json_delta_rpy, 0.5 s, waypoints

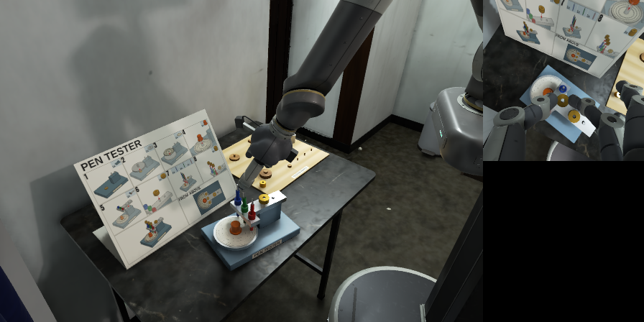R 587 168 197, 45 -3 -89, -5 -100 0, 16, tips 0 -22 176, 30 95 176, 0 17 178, -30 102 174. Base. Camera 368 853 745, 27 -78 -57, -95 -32 -1

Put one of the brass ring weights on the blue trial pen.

{"arm": {"position": {"x": 21.3, "y": -3.8, "z": -2.8}, "rotation": {"roll": 0.4, "pitch": -1.3, "yaw": 0.0}, "grip": 0.01, "thumb": {"thumb_x": 0.0, "thumb_y": 6.6, "thumb_z": -1.8}, "index": {"index_x": 0.0, "index_y": -0.2, "index_z": 0.1}, "middle": {"middle_x": 0.0, "middle_y": -10.1, "middle_z": -3.4}, "ring": {"ring_x": 0.0, "ring_y": 6.4, "ring_z": -4.3}}}
